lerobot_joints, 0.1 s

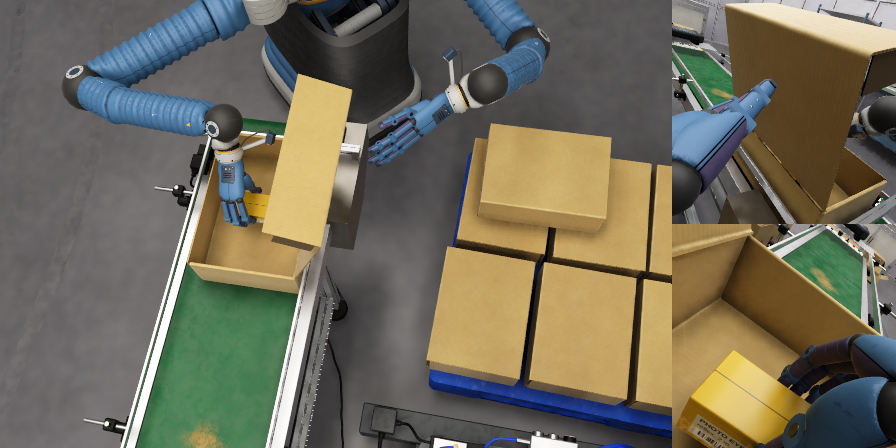R joints 122 97 -73 129 67 -88 78, 595 -585 763, 15 11 -98, 70 -71 3, 65, tips 14 0 144, 22 80 142, 6 80 142, -11 81 138. L joints 99 6 -41 92 106 -72 41, 662 -232 930, -76 -50 -43, -52 85 -8, 31, tips 62 -120 84, 27 -161 111, 4 -173 117, -18 -163 112. Torso joints 27. Camera 1377 -682 2343, -36 13 -92, 56 82 -10
{"right_j1.pos": 121.9, "right_j2.pos": 96.9, "right_j3.pos": -73.3, "right_j4.pos": 128.8, "right_j5.pos": 66.7, "right_j6.pos": -87.7, "right_j7.pos": 77.9, "right_grip.pos": 56, "right_thumb_x.pos": 14.1, "right_thumb_y.pos": -0.1, "right_thumb_z.pos": 144.5, "right_index_x.pos": 22.5, "right_index_y.pos": 80.1, "right_index_z.pos": 142.3, "right_middle_x.pos": 5.9, "right_middle_y.pos": 80.5, "right_middle_z.pos": 142.2, "right_ring_x.pos": -10.9, "right_ring_y.pos": 80.7, "right_ring_z.pos": 137.5, "left_j1.pos": 98.9, "left_j2.pos": 5.5, "left_j3.pos": -40.6, "left_j4.pos": 92.1, "left_j5.pos": 105.5, "left_j6.pos": -72.1, "left_j7.pos": 41.0, "left_grip.pos": 27, "left_thumb_x.pos": 61.9, "left_thumb_y.pos": -120.5, "left_thumb_z.pos": 83.7, "left_index_x.pos": 27.0, "left_index_y.pos": -160.8, "left_index_z.pos": 111.0, "left_middle_x.pos": 4.3, "left_middle_y.pos": -172.6, "left_middle_z.pos": 117.2, "left_ring_x.pos": -18.1, "left_ring_y.pos": -162.9, "left_ring_z.pos": 112.1, "t1.pos": 27.1}

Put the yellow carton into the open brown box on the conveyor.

{"right_j1.pos": 120.4, "right_j2.pos": 97.9, "right_j3.pos": -75.6, "right_j4.pos": 129.8, "right_j5.pos": 64.7, "right_j6.pos": -84.4, "right_j7.pos": 79.5, "right_grip.pos": 43, "right_thumb_x.pos": 14.3, "right_thumb_y.pos": 26.3, "right_thumb_z.pos": 146.7, "right_index_x.pos": 21.4, "right_index_y.pos": 60.1, "right_index_z.pos": 138.3, "right_middle_x.pos": 6.0, "right_middle_y.pos": 68.7, "right_middle_z.pos": 139.1, "right_ring_x.pos": -10.6, "right_ring_y.pos": 73.9, "right_ring_z.pos": 136.4, "left_j1.pos": 95.6, "left_j2.pos": 3.3, "left_j3.pos": -39.9, "left_j4.pos": 92.1, "left_j5.pos": 107.7, "left_j6.pos": -71.1, "left_j7.pos": 38.2, "left_grip.pos": 27, "left_thumb_x.pos": 61.9, "left_thumb_y.pos": -120.5, "left_thumb_z.pos": 83.7, "left_index_x.pos": 27.2, "left_index_y.pos": -160.3, "left_index_z.pos": 111.4, "left_middle_x.pos": 4.3, "left_middle_y.pos": -172.6, "left_middle_z.pos": 117.2, "left_ring_x.pos": -18.2, "left_ring_y.pos": -162.2, "left_ring_z.pos": 111.7, "t1.pos": 27.5}
